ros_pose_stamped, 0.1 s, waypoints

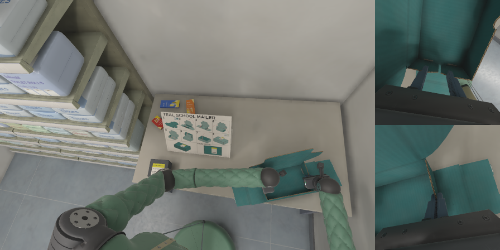R 740 -344 43, 33 26 -91, 63 -78 0, 3. L 587 -156 82, 3 3 -100, -78 -62 -4, 46. Base. Camera 324 -118 1325, 27 36 -89, 50 -84 -19
right_pose: {position: {x: 0.7396, y: -0.3445, z: 0.0429}, orientation: {x: -0.921, y: -0.325, z: -0.203, w: 0.072}}
right_gripper: {position: 0.0027}
left_pose: {position: {x: 0.5866, y: -0.1561, z: 0.0821}, orientation: {x: -0.901, y: 0.434, z: -0.008, w: 0.020}}
left_gripper: {position: 0.0465}
base: {forward: 0.0000, left: 0.0000, turn_left: 0.000}

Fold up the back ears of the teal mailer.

right_pose: {position: {x: 0.7400, y: -0.3446, z: 0.0426}, orientation: {x: -0.920, y: -0.325, z: -0.207, w: 0.073}}
right_gripper: {position: 0.0001}
left_pose: {position: {x: 0.5866, y: -0.1562, z: 0.0921}, orientation: {x: -0.901, y: 0.433, z: -0.007, w: 0.021}}
left_gripper: {position: 0.0471}
